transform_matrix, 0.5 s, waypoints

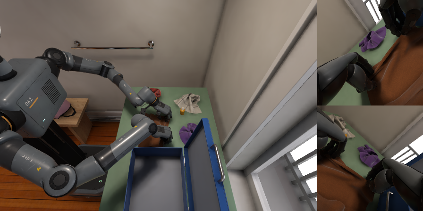R 661 -26 53, 3 0 -100, 99 12 3, 0, tips 17 45 120, 24 57 124, 6 55 124, -13 51 121. L 655 132 17, 1 0 -100, -99 16 -1, 22, tips 16 -25 124, 25 -63 125, 6 -63 125, -14 -61 121. Base. Camera 666 -450 825, -5 65 -76, 100 5 -2
right matrix: -0.119 0.992 0.032 0.661 0.993 0.119 0.000 -0.026 -0.004 0.031 -1.000 0.053; gripper: 0.000; thumb: 0.017 0.045 0.120; index: 0.024 0.057 0.124; middle: 0.006 0.055 0.124; ring: -0.013 0.051 0.121
left matrix: -0.156 -0.988 0.008 0.655 -0.988 0.156 0.002 0.132 -0.003 -0.007 -1.000 0.017; gripper: 0.022; thumb: 0.016 -0.025 0.124; index: 0.025 -0.063 0.125; middle: 0.006 -0.063 0.125; ring: -0.014 -0.061 0.121
base: 0.000 0.000 0.000

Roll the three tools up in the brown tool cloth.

right matrix: -0.119 0.992 0.030 0.662 0.993 0.119 0.000 -0.026 -0.004 0.030 -1.000 0.052; thumb: 0.020 0.059 0.114; index: 0.023 0.043 0.119; middle: 0.006 0.049 0.121; ring: -0.013 0.052 0.121
left matrix: -0.155 -0.988 0.010 0.651 -0.988 0.155 0.002 0.132 -0.004 -0.009 -1.000 0.013; gripper: 0.001; thumb: 0.017 -0.035 0.123; index: 0.024 -0.053 0.125; middle: 0.006 -0.053 0.125; ring: -0.012 -0.050 0.120
